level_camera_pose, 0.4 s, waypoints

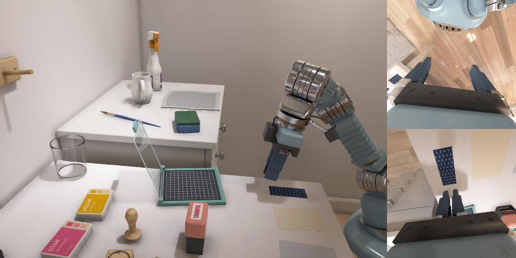R 188 378 618, -21 98 1, -10 -1 -99, 10. L 578 274 533, 0 100 0, 61 0 -79, 94. Camera 1179, 1 40 92, 100 -2 0
R547595404479598501490499401010 L645568383500600500561500421094

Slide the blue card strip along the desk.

R550601404493600501487500401010
